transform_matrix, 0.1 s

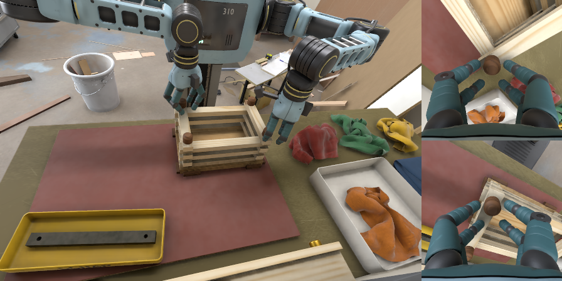R 328 -110 159, 0 0 -100, -45 90 0, 35, tips 18 -25 131, 19 27 131, -19 21 130, -19 -21 130. L 457 129 159, 1 0 -100, -84 54 -1, 35, tips 19 26 131, 19 -25 132, -19 -20 130, -19 20 130. Base. Camera 790 -162 551, -62 20 -76, 17 98 12
right matrix: -0.895 -0.445 -0.003 0.328 -0.445 0.895 -0.002 -0.110 0.004 0.000 -1.000 0.159; gripper: 0.035; thumb: 0.018 -0.025 0.131; index: 0.019 0.027 0.131; middle: -0.019 0.021 0.130; ring: -0.019 -0.021 0.130
left matrix: -0.537 -0.843 0.011 0.457 -0.843 0.537 0.002 0.129 -0.008 -0.008 -1.000 0.159; gripper: 0.035; thumb: 0.019 0.026 0.131; index: 0.019 -0.025 0.132; middle: -0.019 -0.020 0.130; ring: -0.019 0.020 0.130
base: 0.000 0.000 0.000

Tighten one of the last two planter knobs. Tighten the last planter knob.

right matrix: -0.494 -0.870 -0.003 0.320 -0.870 0.494 -0.004 -0.102 0.005 0.000 -1.000 0.159; gripper: 0.034; index: 0.019 0.025 0.131; middle: -0.019 0.024 0.131; ring: -0.019 -0.025 0.131
left matrix: 0.022 -1.000 0.005 0.447 -1.000 -0.022 0.003 0.132 -0.003 -0.005 -1.000 0.159; gripper: 0.033; thumb: 0.019 0.025 0.131; index: 0.019 -0.025 0.131; middle: -0.019 -0.023 0.131; ring: -0.019 0.024 0.131
